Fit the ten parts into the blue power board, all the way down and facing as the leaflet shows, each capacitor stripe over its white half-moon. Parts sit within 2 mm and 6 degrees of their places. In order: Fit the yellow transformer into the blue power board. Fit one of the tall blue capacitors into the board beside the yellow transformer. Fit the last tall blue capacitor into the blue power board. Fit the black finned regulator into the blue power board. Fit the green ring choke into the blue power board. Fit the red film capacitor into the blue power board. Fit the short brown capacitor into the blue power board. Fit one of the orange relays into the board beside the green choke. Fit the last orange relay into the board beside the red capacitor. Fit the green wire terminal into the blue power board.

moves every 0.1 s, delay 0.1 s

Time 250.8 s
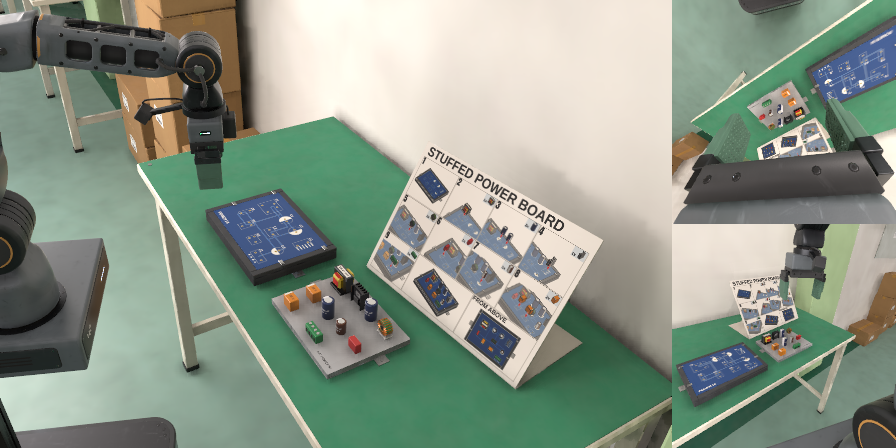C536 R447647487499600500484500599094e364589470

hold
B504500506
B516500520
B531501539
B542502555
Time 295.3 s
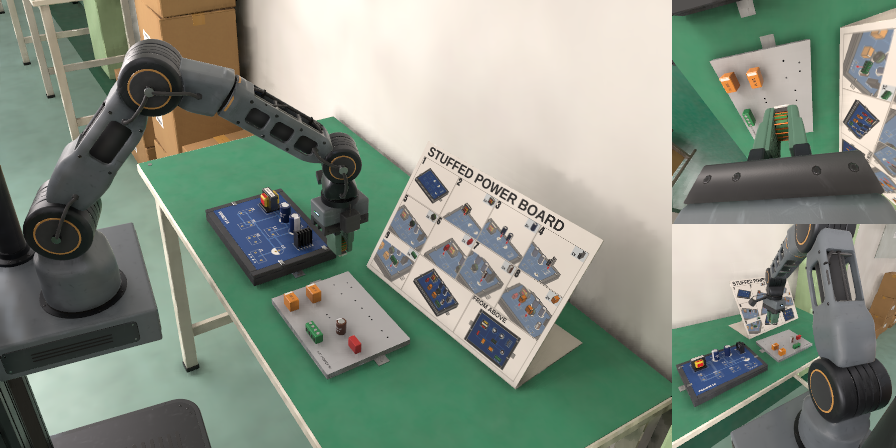C536 R498695502501600499586500551013e425602488

R460502552
R461506552
R460512552
R461519551
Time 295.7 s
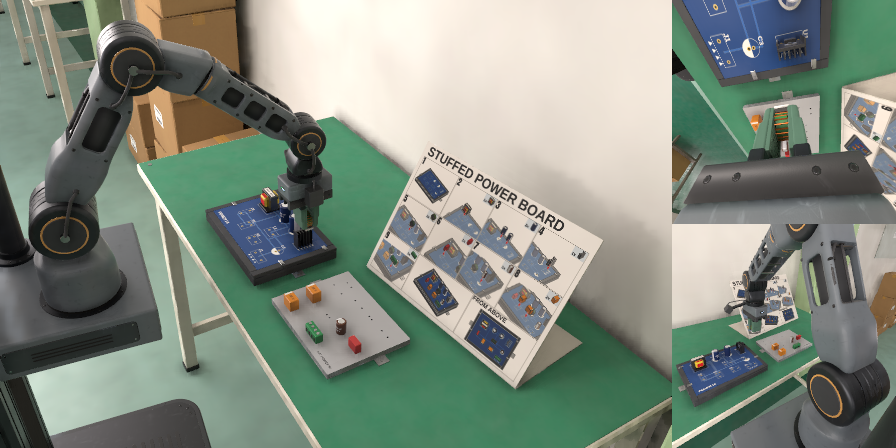C536 R483696520500600500586500551013e418599493

R463527549
R466532544
R472532535
R480528526
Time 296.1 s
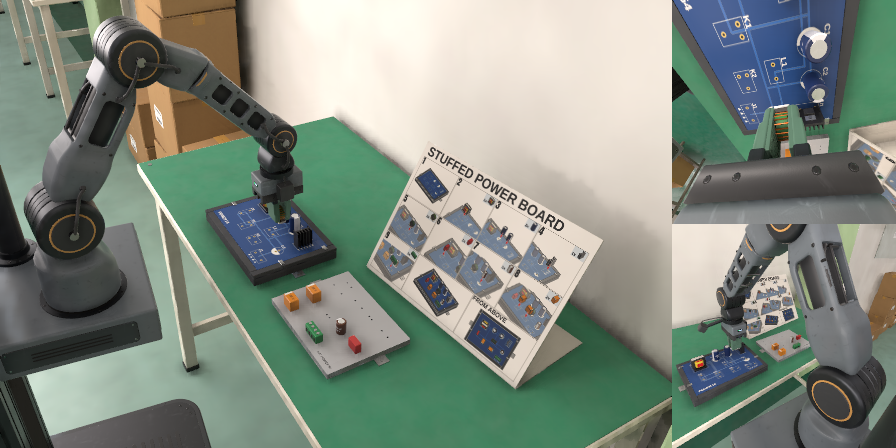C536 R467707539500600499586500551013e416600502

R489519515
R495512507
R499506502
R500504500
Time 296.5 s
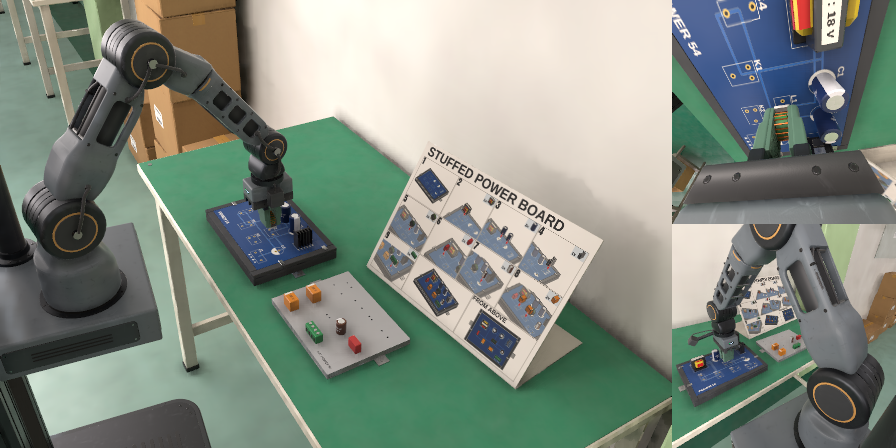C536 R463714544500600500586500551013e417603508

hold
R500501500
hold
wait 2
R500502499
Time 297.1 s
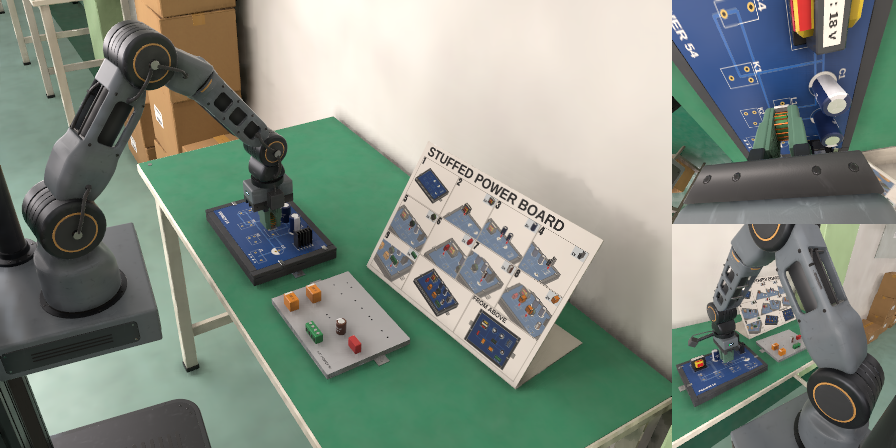C536 R463715544500600500586500551013e418603508

R501504498
R501504498
R500503499
R500503500
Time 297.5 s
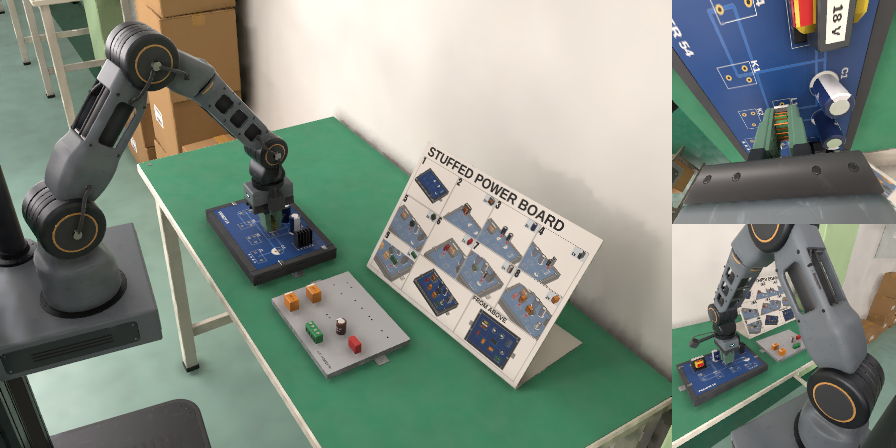C536 R463717544500600500586500551013e418604509

R500504500
R500504500
R500504500
R500503500
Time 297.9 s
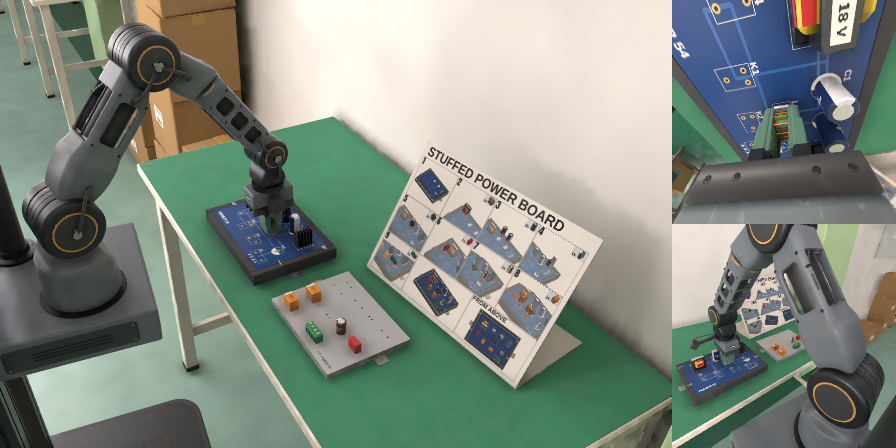C536 R463718544500600500586500551013e419604509

hold
hold
R500501500500500500515
R500501500500500500513
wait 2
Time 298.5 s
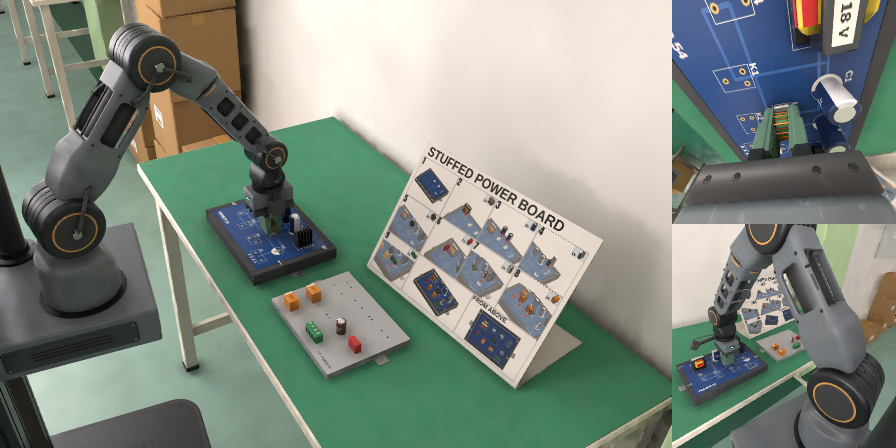C536 R463719544500600500586500551018e419605509

hold
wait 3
R501494498
R502487496
R506478488
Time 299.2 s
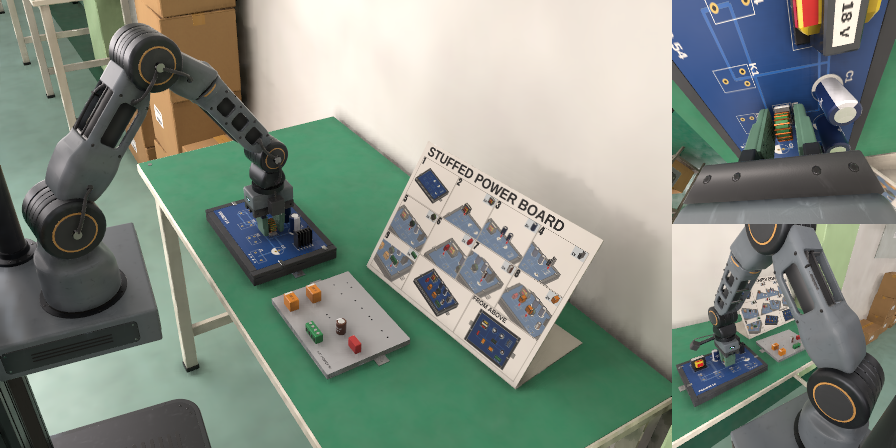C536 R464717544500600500586500551026e418604508

R511473478
R518474466
R523481456500500500497
R527490448
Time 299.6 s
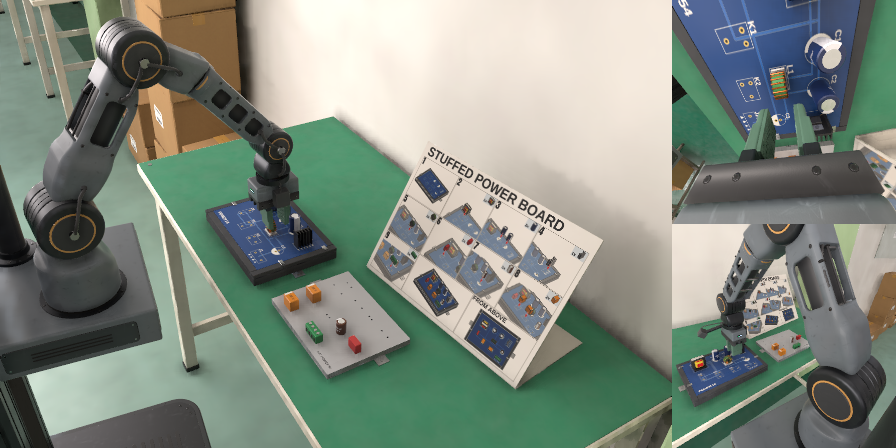C536 R469707533500600500586500551026e416599499

R529497444
R530500443
R530500442
R530500442
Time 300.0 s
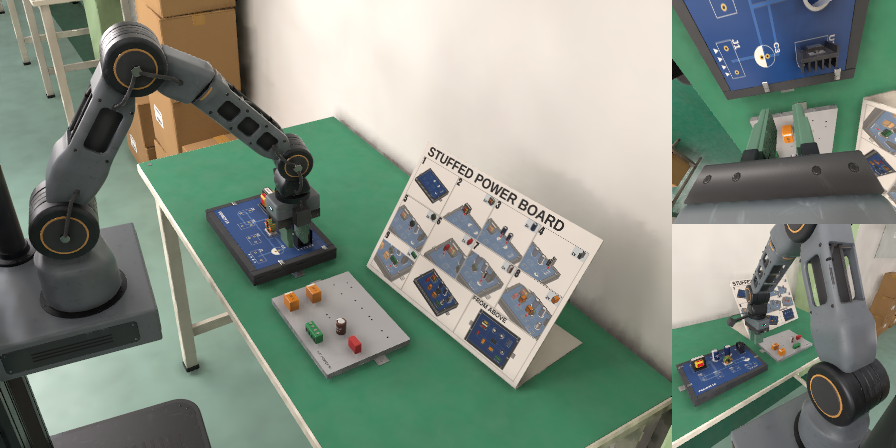C536 R480706513500600501586500551023e420599492

R531501441
R530502442
R530504442
R530509442
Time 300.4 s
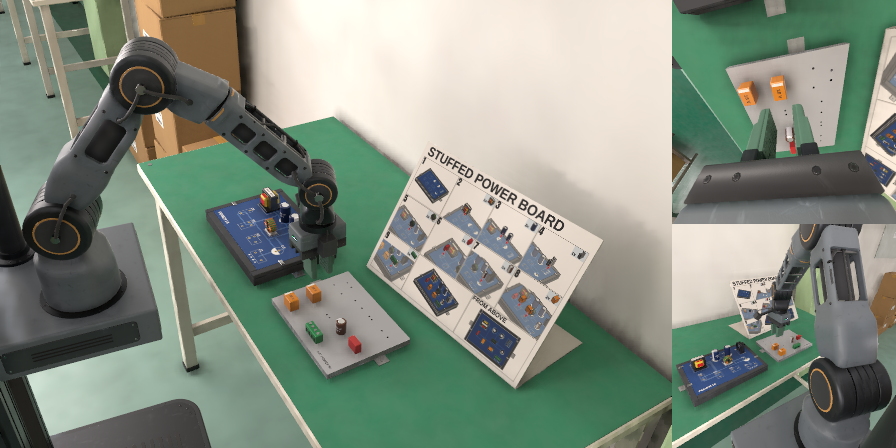C536 R493706490500600501586500551023e427603483

R529516445
R525521452
R521523460
R515519472
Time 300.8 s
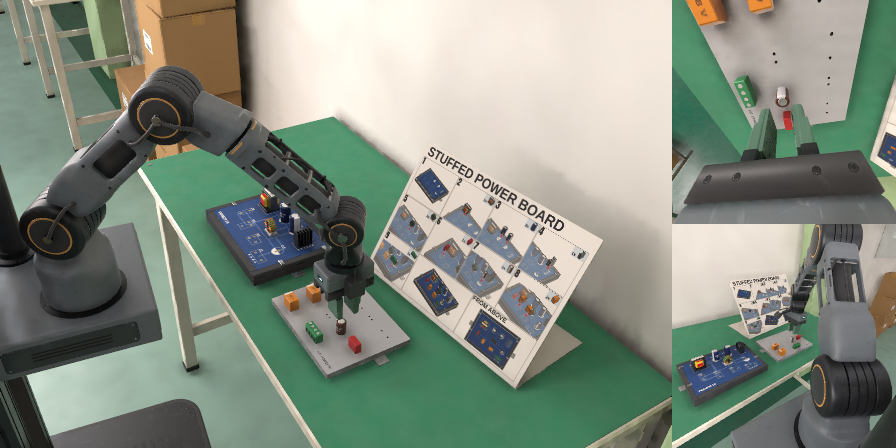C536 R505711467500600501586500551023e437611474

R509512484
R504506493
R502502498
hold
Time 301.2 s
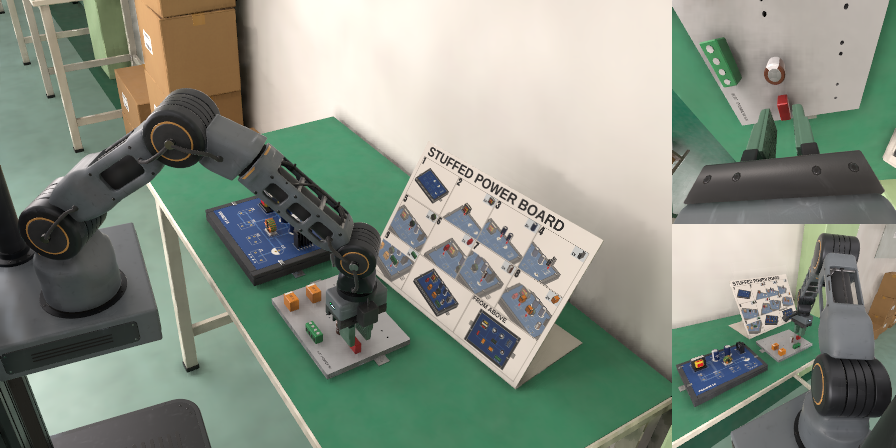C536 R510717459500600501586500551023e442617470

hold
R500500500
hold
R500502500
R499505502
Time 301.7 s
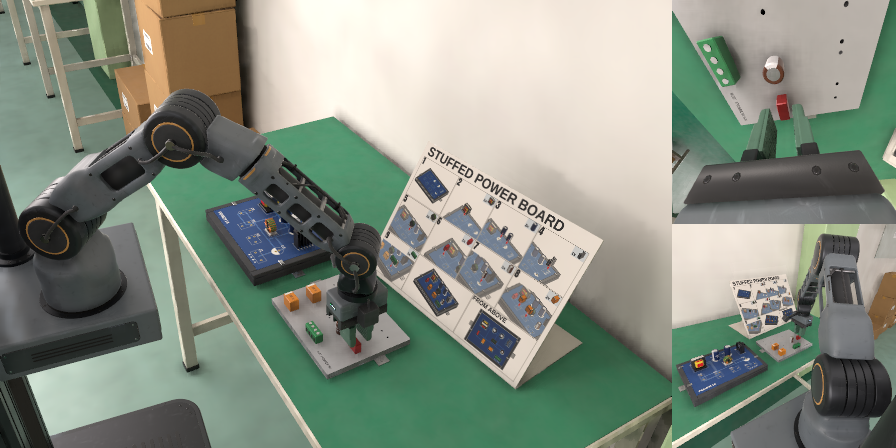C536 R510717459500600501586500551023e442617470

R499509502
R500512501
R500513500
R500511500
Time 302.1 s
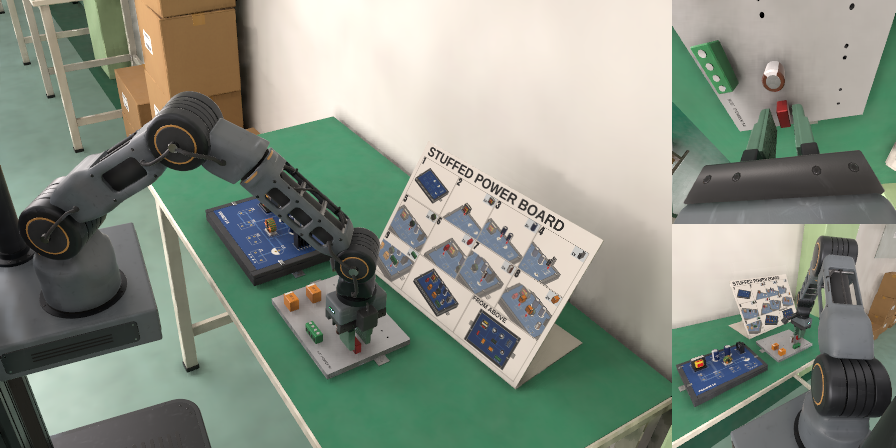C536 R510720460500600501586500551023e443619470

R500507500
hold
R500500500
R500500500499500500477
